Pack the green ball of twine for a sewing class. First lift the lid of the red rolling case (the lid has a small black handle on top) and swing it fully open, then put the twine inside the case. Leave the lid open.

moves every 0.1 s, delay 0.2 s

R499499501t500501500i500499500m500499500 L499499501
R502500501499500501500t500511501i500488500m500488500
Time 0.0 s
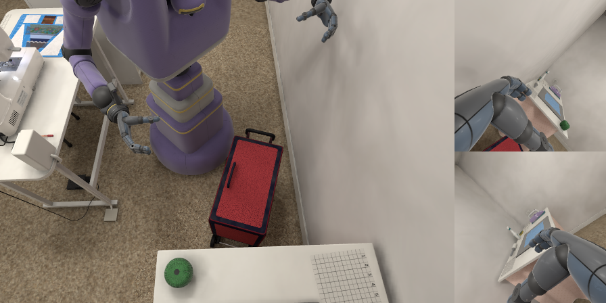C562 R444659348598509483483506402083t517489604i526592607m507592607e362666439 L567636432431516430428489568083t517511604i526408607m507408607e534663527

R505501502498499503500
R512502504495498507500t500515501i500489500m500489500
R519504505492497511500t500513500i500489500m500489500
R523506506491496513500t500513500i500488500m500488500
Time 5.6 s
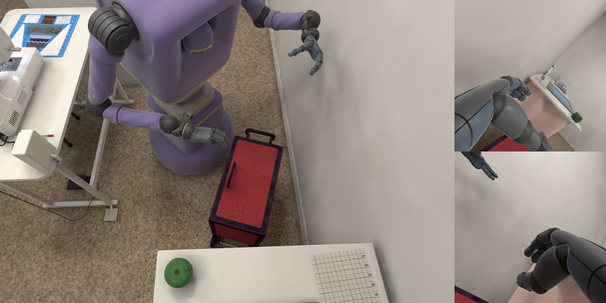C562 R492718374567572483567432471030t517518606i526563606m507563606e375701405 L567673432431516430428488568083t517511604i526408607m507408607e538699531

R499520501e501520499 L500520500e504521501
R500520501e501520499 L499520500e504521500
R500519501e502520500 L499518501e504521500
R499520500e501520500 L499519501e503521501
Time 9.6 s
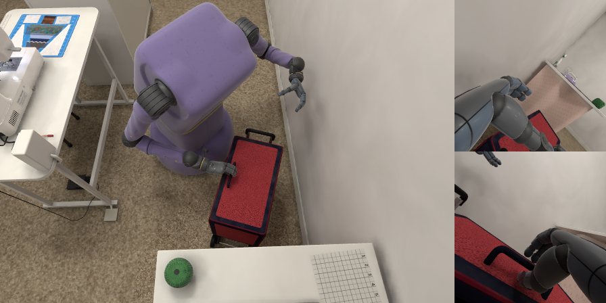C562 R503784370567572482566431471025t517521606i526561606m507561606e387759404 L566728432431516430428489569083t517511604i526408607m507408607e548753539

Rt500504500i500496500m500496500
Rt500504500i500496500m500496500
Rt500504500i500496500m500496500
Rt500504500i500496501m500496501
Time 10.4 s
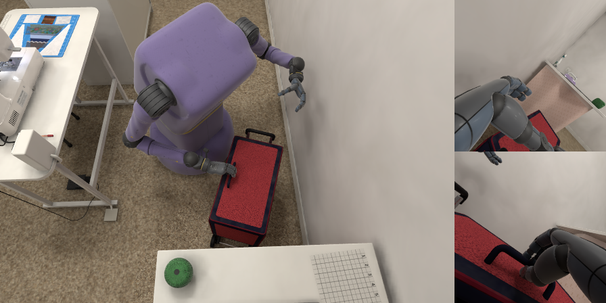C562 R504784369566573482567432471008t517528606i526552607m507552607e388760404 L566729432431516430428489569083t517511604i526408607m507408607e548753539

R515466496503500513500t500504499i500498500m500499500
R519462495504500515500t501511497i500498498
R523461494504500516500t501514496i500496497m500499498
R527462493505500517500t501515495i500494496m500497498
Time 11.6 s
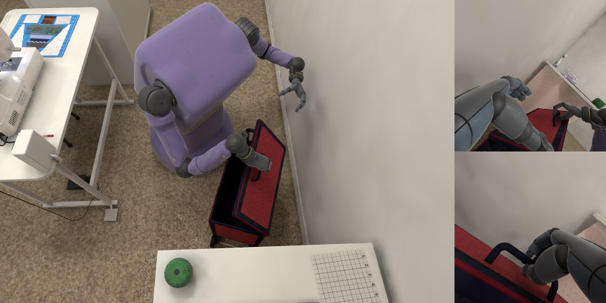C562 R535748361505600499593495464000t517532605i526546605m507546606e453757365 L567729432431516430428489569083t517511604i526408607m507408607e548753539

R539493489505500515500e539448484
R535497489504501513500e535452493
R532499490503501512500e533455500
R528501491503500511500e531460506
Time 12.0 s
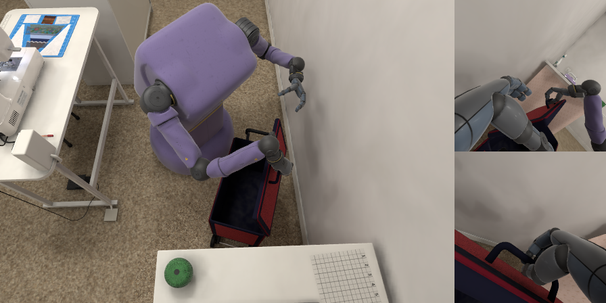C562 R553744356480598506591520465000t517533605i526546605m507546605e472734353 L567729432431516430428489569083t517511604i526408607m507408607e548753539

R524503492503500509500i500494497e530467513
R521503493502501508500e529471520
R517503494501501507500e527472522
R514504495501500506500e525471524
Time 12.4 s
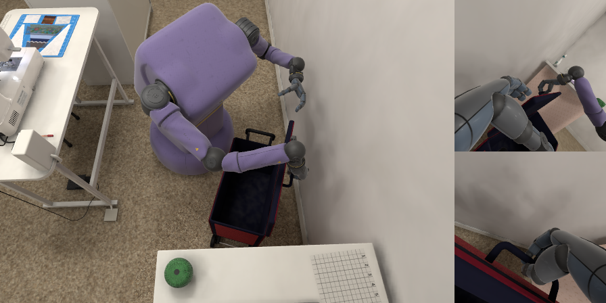C562 R565745353464593510587537466000t517534605i526546605m507546605e486716356 L567729432431516430428489569083t517511604i526408607m507408607e548753539

R511503496501500504500e523472527
R507502497501501503500e520474529
R502500498e514481523
hold
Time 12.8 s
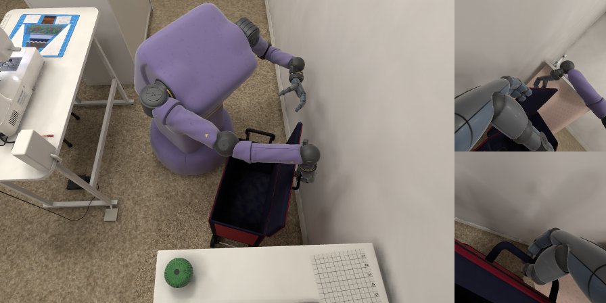C562 R571747351456589512583545467000t517534605i526546605m507546605e497704366 L567729432431516430428489569083t517511604i526408607m507408607e548753539

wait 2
Rt500504499i500496498m500498499
Rt500501500i500499500m500499500
Rt500498500i500502500m500502500
Rt500496500i500504500m500504500
Rt500493500i500508500m500508500
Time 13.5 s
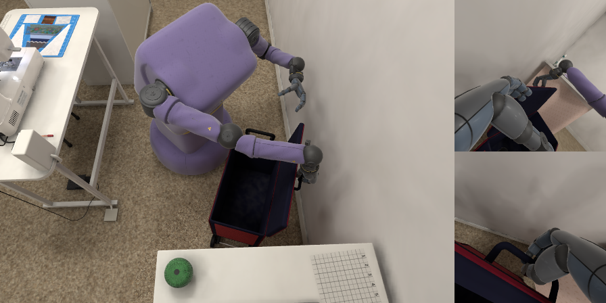C562 R572747351456589512582546467000t517533605i526547606m507547606e500699371 L567729432431516430428489569083t517511604i526408607m507408607e548753539

Rt500493500m500509500
Ri500505500m500506500
Rt500497500
R497497501t500494500i500504500m500504500
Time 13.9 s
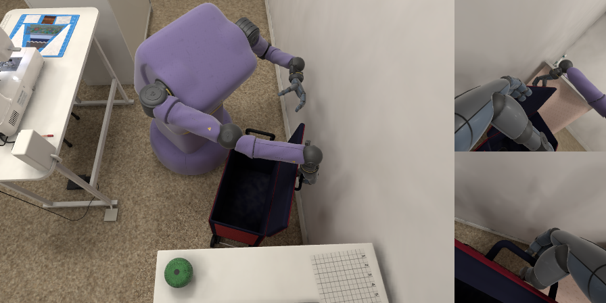C562 R572747351456589512582546467013t517526605i526555606m507555606e500699371 L567729432431516430428489569083t517511604i526408607m507408607e548753539

R499493500499500498500t500493501
R501484500499500495500t500492501i500504501m500504501
R502474499498500492500t500493500e488497478
R501463497497501489500t500486499i500510500m500510500e483489471
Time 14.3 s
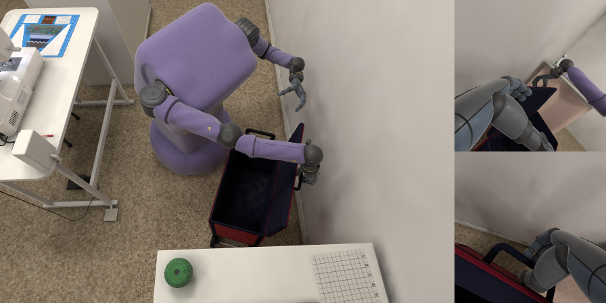C562 R573745350457590512583544466023t517521606i526559606m507559606e500698371 L567729432431516430428489569083t517511604i526408607m507408607e548753539

R497458495497502488500t500477499i500521500m500520500e479486469
R492459490497505488500t500471497i500529500m500526500e478489471
R488466482497509488500m500521500
R484471475498513488500t500491498i500513499m500513499
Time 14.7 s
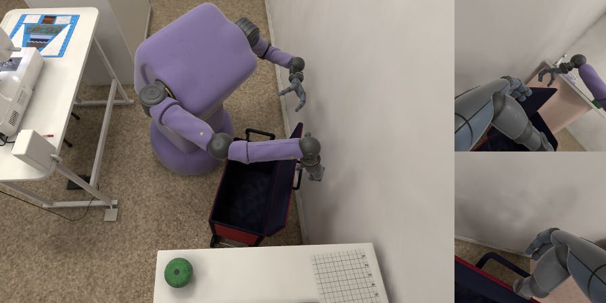C562 R574730348473596508588528463056t517502606i526574607m507574607e492695358 L567729432431516430428489569083t517511604i526408607m507408607e548753539

R480475472498515488500t500499500
R478477471497515488500
R478478471497515488500
R477479472498515488500
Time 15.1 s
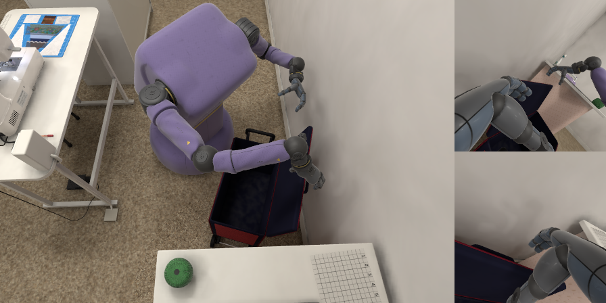C562 R567718337492599508583511445083t517488603i526591606m507591606e480694346 L567729432431516430428489569083t517511604i526408607m507408607e548753539

R476480473498515488500
R475480473497515489500
R475479473497515489500
R474479473497515489500
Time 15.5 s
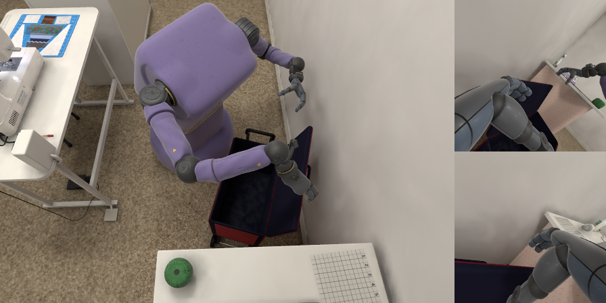C562 R558710325512599503568494427083t517489604i526592606m507592606e467695337 L566729432431516430428489569083t517511604i526408607m507408607e548753539

R472480474497515489500
R471481475497515489500
R470481474497516490500
R470481475497516490500
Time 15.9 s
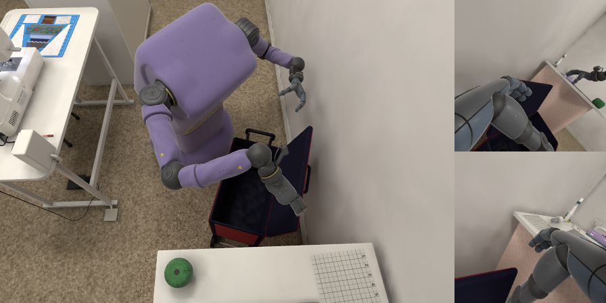C562 R547701312529596494547480414083t517489604i526592606m507592606e455696332 L566729432431516430428489569083t517511604i526408607m507408607e548753539

R468481475497516490500
R467482475497517491500e479498496
R466482475498517492500e480496497
R465482476498517492500
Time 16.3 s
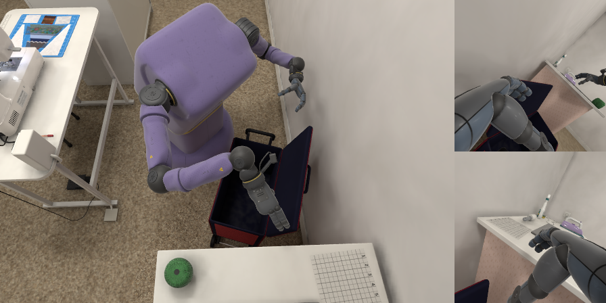C562 R534693300541590481521471407083t517489604i526592606m507592606e445696329 L566729432431516430428489569083t517511604i526408607m507408607e548753539

R463483477498517492500
R462485477498518493500e482496499
R463486479499518493500e483493499
R462486480499518493500e485495500
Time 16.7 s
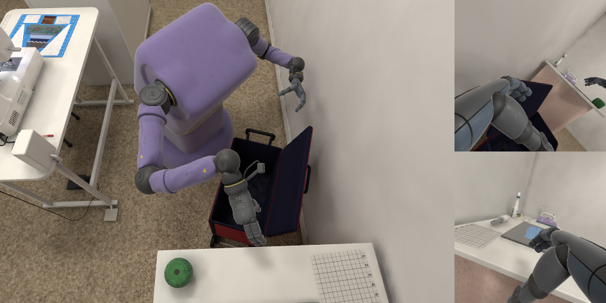C562 R519686289545583468493468406083t517489604i526592606m507592606e435695328 L566729432431516430428489569083t517511604i526408607m507408607e548753539

R461488481499518493500e487499500
R460488483499518493500e486499501
R461491484499518494500
R462492487500518494500
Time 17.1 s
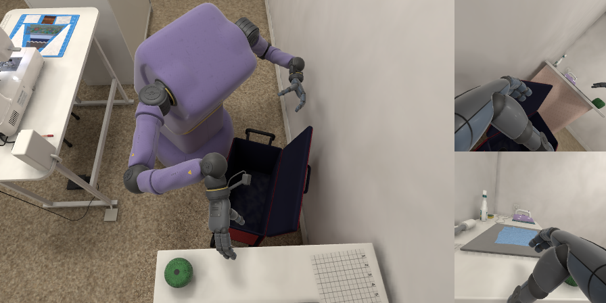C562 R502680280543578455464469412083t517489604i526592606m507592606e427693327 L566729432431516430428489569083t517511604i526408607m507408607e548753539

R462496489501519494500
R462497492501519495500
R463498495501519496500
R469499498502517496500
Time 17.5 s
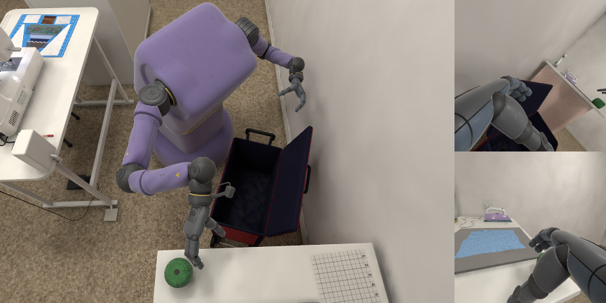C562 R485678273536575444438474426083t517489604i526592606m507592606e421693328 L566729432431516430428489569083t517511604i526408607m507408607e548753539

R476500501503513497500e497495500
R482500503502510498500e493486501
R484499503502510498500e487475504
R485499503502509498500e486469506
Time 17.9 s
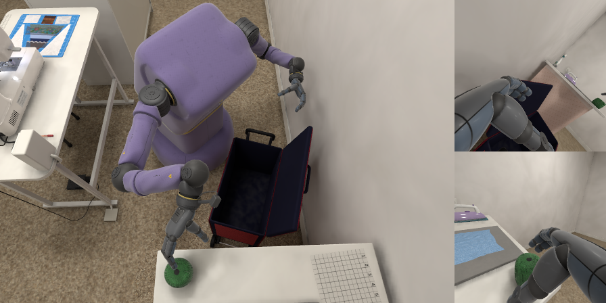C562 R473679272526575439422480441083t517489604i526592606m507592606e418692328 L566729432431516430428489569083t517511604i526408607m507408607e548753539

R484500504502509498500e487470507
R485502504503510498500e491475506
R485501505503509498500e495478506 Le501501498
R488500504502507499500e496483506
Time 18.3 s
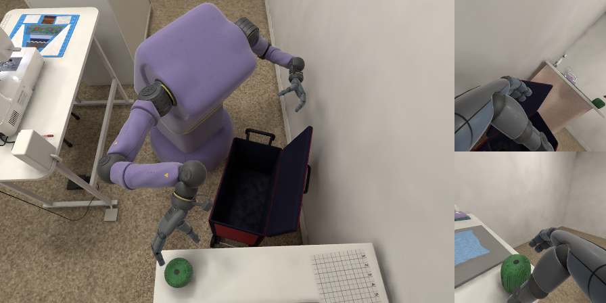C562 R466679273520576438413484453083t517489604i526592606m507592606e411680331 L566728432431516430428489569083t517511604i526408607m507408607e548753539

R491499503501505499500e498488504
R496499502501503500500
hold
hold
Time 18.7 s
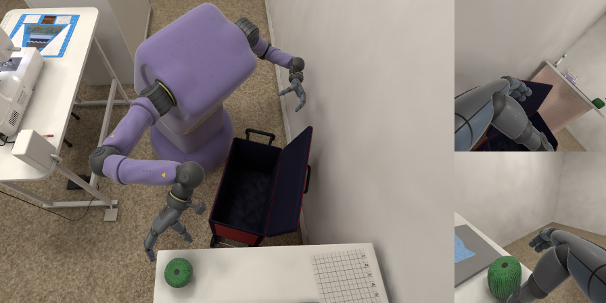C562 R461680274515577438409487461083t517489604i526592606m507592606e408673333 L566728432431516430428489569083t517511604i526408607m507408607e548754539

hold
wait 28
R502503497
R504509491
R505517484
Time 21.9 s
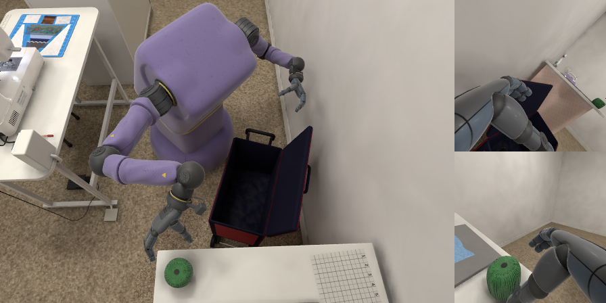C562 R462680274515578439409487461083t517489604i526592606m507592606e408672333 L566729432431516430428489569083t517511604i526408607m507408607e548754539

R506522480
R505523481
R504520484t500510502i500494500m500494500
R502513490t500511502
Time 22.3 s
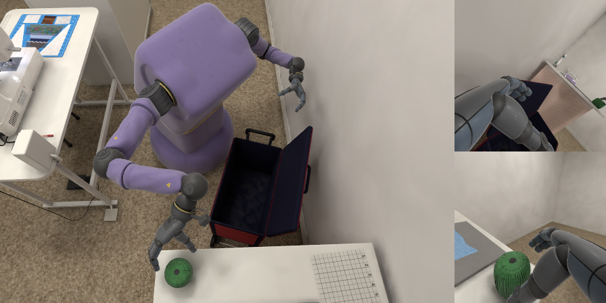C562 R464687268514578439409487461083t517489604i526592606m507592606e411674332 L566729432431516430428489569083t517511604i526408607m507408607e548754539

R501506495i500495500m500495500
R500501498t500506500i500495500m500495500
Rt500504500i500494500m500494500
Rt500499500i500499500
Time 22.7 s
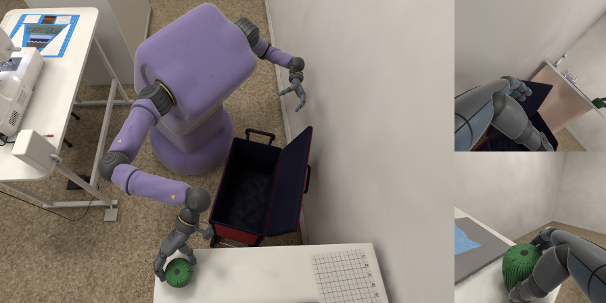C562 R466694263515578439409487461072t517498606i526586606m507586606e413677331 L566728432431516430428489569083t517511604i526408607m507408607e548754539

Rm500494500
hold
Rm500494500
hold
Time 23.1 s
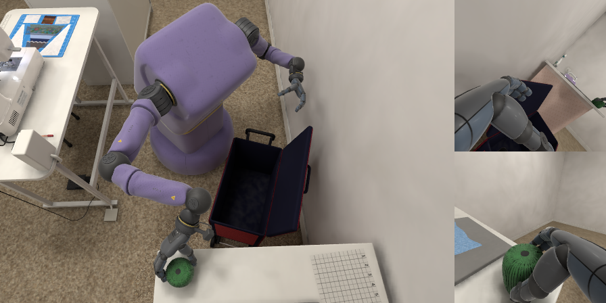C562 R466694262515578439409487461070t517498606i526583606m507583606e413677331 L566729432431516430428489569083t517511604i526408607m507408607e548754539

Rt500501500
hold
Ri500499500m500499500
Rt500507501i500495500m500497500
Rt500513501i500491500m500495500
R500498501t500517501i500488500m500494500
hold
Rt501517501i500488500m500493501
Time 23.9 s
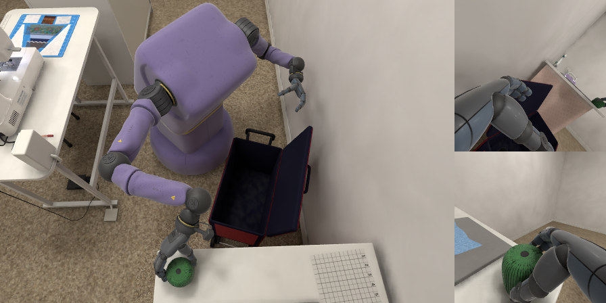C562 R466694262515578439409487461067t517499606i526581606m507581606e413677331 L566729432431516430428489569083t517511604i526408607m507408607e548754539

Rt502517501
Rm500494500
R499498501
R499493501e504495500
R499487503e502493501
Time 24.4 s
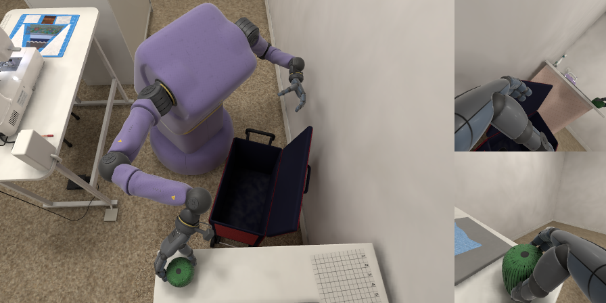C562 R466694262515578439409487461065t516499606i526581607m507580607e414677331 L566729432431516430428489569083t517511604i526408607m507408607e548754539

R500478508500499499500e501492502
R503475512501497498500t504517501
R508477520502493495500
R514488527503490494500
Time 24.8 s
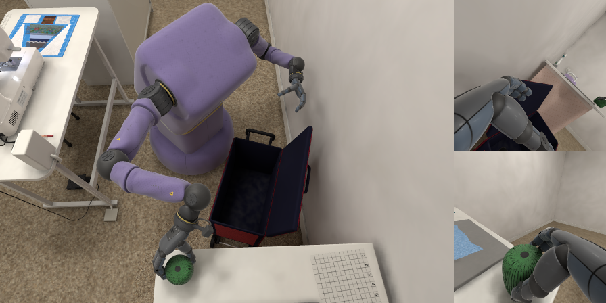C562 R466688264516578439409488460065t515499606i526580607m507580607e413674332 L566729432431516430428489569083t517511604i526408607m507408607e548754539

R518500533505488492500
R523510538507487492500
R524518540508488493500e495504501
R523523539508489494500e499504499
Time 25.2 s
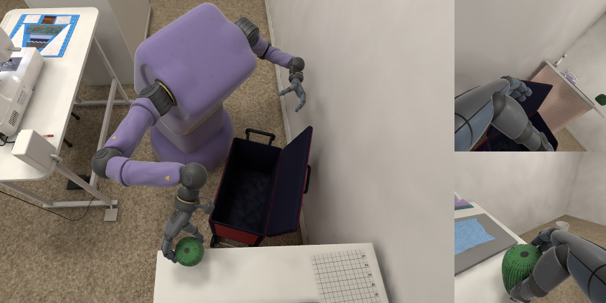C562 R473686277533579448416500446066t517499606i526580607m507580607e410674333 L566729432431516430428489569083t517511604i526408607m507408607e548753539

R522530537508491495500e501506498
R521535533508493496500
R521540529509494498500
R520542525509495499500
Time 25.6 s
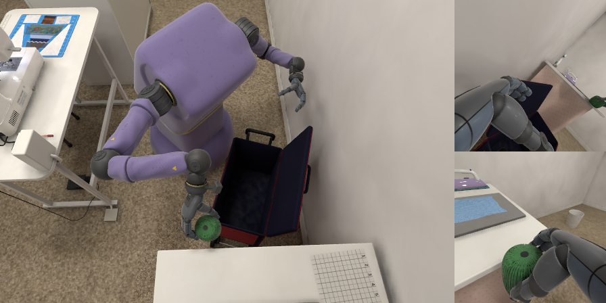C562 R483698293546581463425513435066t517499606i526580607m507580607e408676333 L566728432431516430428489569083t517511604i526408607m507408607e548753539

R519544522508496499500
R518546520508496500500e514508495
R517547519508496501500
R516547518508497501500
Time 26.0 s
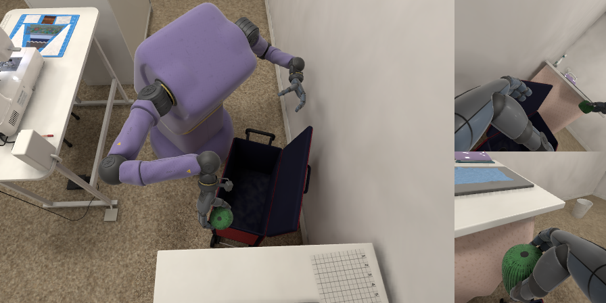C562 R492718304550584477431523432066t517499606i526580607m507580607e412681331 L566729432431516430428489569083t517511604i526408607m507408607e548753539

R516548517508497502500
R515548517508497502500
R515548517508497502500e523514496
R514547516508498503500e525514497
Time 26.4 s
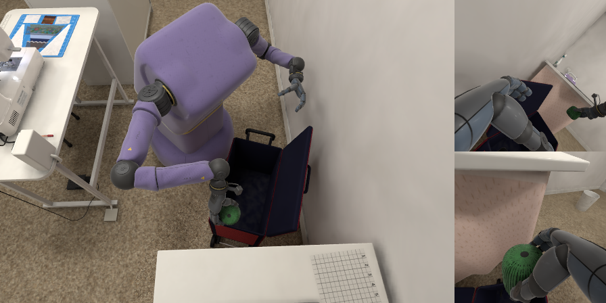C562 R500740312548587491433529431066t517499606i526580607m507580607e419686328 L566729432431516430428489569083t517511604i526408607m507408607e548753539

R514548517507498504500e529518499
R512548518507498503500e527521500
R512548518507498503500e527523502
R511550518506498504500e528525503
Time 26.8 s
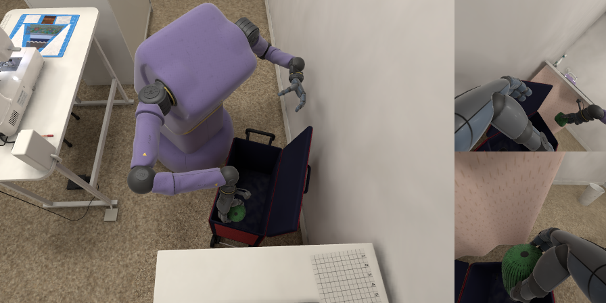C562 R506762320544590503434534433066t517499606i526580607m507580607e430693327 L566728432431516430428489569083t517511604i526408607m507408607e548753539

R511549518505498503500e528526506
R510549518505498503500e527528508
R509549518505499503500e527528510
R507550518504499503500e526530512
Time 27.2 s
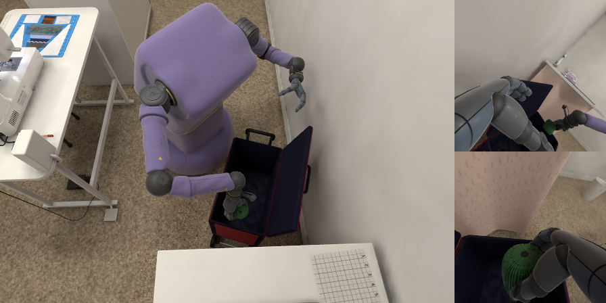C562 R511784328539591512434537434066t517499606i526580607m507580607e441703329 L567728432431516430428489569083t517511604i526408607m507408607e548753539

R507550518504499503500e525532515
R506549517503499503500e524533518
R505550517503500503500e524534521
R504550517502500502500e523534525
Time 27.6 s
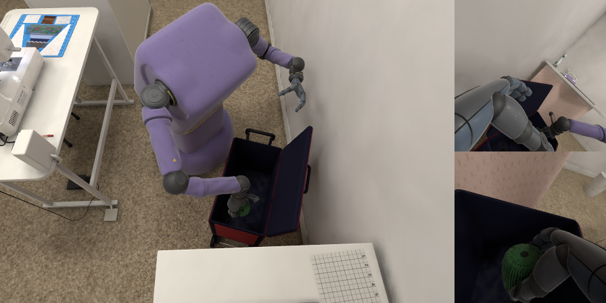C562 R515807336533592519433538436066t517499606i526580607m507580607e452716334 L566729432431516430428489569083t517511604i526408607m507408607e548753539

R504550518501500502500e522535529
R503549519501500502500e521535533
R503548520e520535537
R503545520500500501500
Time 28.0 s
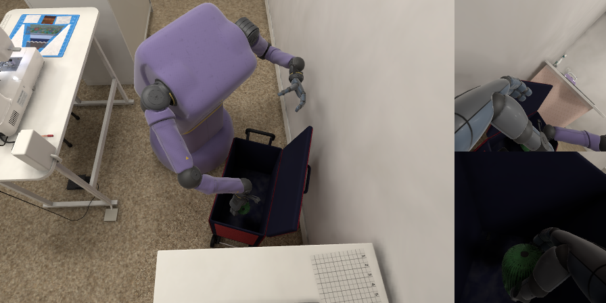C562 R517830344530593522432537437066t517499606i526580607m507580607e462731344 L566729432431516430428489569083t517511604i526408607m507408607e548753539

R502539519499500501500
R501532517
R501524512498500500500
R500516510
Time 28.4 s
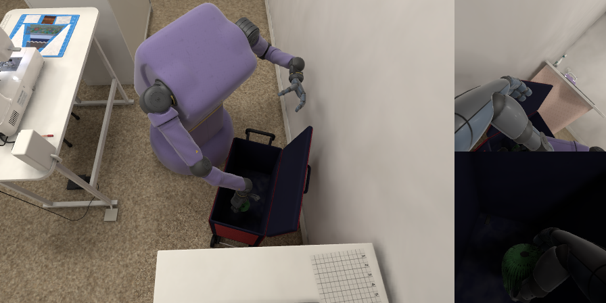C562 R518850353528593522431536437066t517499606i526580607m507580607e469745362 L567729432431516430428489569083t517511604i526408607m507408607e548753539

R499507506
R498501502
hold
hold
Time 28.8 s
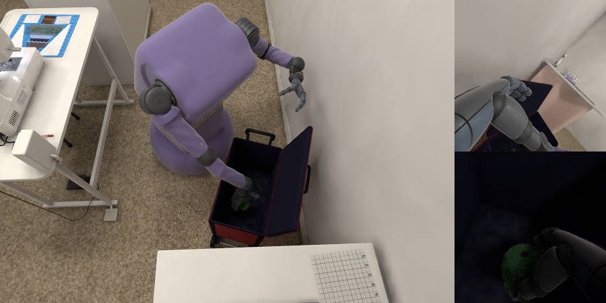C562 R519857356527594521431535437066t517499606i526580607m507580607e474752378 L567729432431516430428489569083t517511604i526408607m507408607e548753539

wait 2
Rt501512501i500491500m500495500
Rt500504500i500497500m500498500
Rt500499500i500501500m500501500
Rt500497500i500503500m500503500
Rt500496500i500505500m500505500
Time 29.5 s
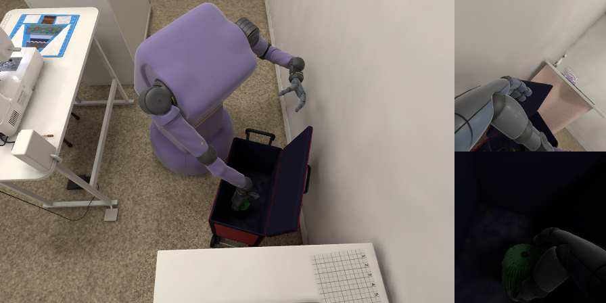C562 R519857356527594521431535436067t517498606i526581607m507581607e475752379 L567729432431516430428489569083t517511604i526408607m507408607e548753539

Rt500495500i500507500m500507500
Rm500505500
hold
R498496500t500496499i500504500m500504500
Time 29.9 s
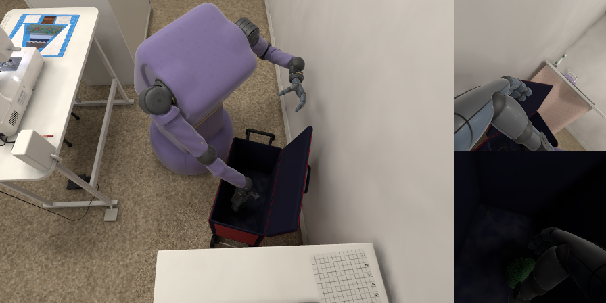C562 R519857356527594521431535436078t517493605i526587607m507587607e475752379 L567729432431516430428489569083t517511604i526408607m507408607e548753539

R498491498i500504500m500504500
R498484494
R497475489501500499500
R497468486
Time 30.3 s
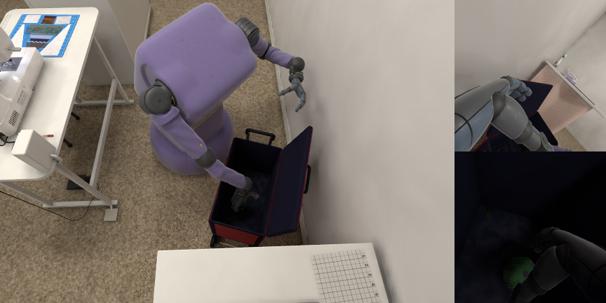C562 R519855355527594521431534436083t517490604i526591607m507591607e473751375 L567729432431516430428489569083t517511604i526408607m507408607e548754539

R497462484501500499500
R497456483501500499500
R496452482501500499500
R496450482500500498500
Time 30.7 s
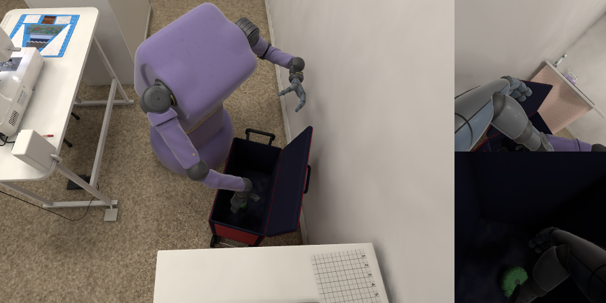C562 R518841348529593522431536437083t517489604i526592607m507592607e467743357 L567729432431516430428489569083t517511604i526408607m507408607e548753539

R496449483499500498500
R495449483498500498500
R495449484498500497500e482470479
R494450485498500497500e483470482
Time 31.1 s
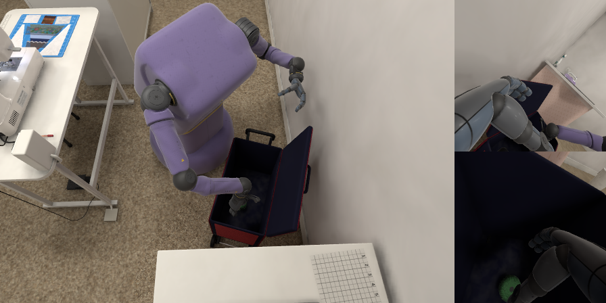C562 R516819340531593520432537436083t517489604i526592607m507592607e457730342 L566729432431516430428489569083t517511604i526408607m507408607e548754539

R493449484497500497500e482472484
R492450484497501497500e481474487
R491450484497501497500
R491450484496501497500
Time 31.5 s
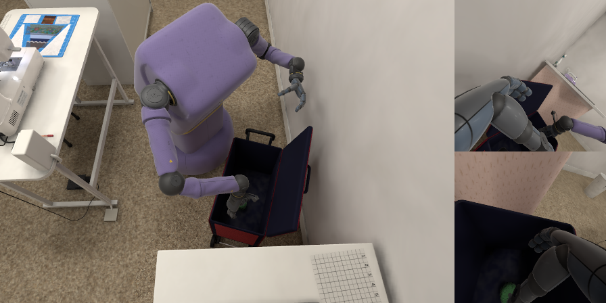C562 R514798333536592516434537435083t517489604i526592607m507592607e448717333 L566729432431516430428489569083t517511604i526408607m507408607e548754539

R490451484495501497500
R490453485495501497500e482478494
R491461488496501497500e486481496
R494472491497501498500
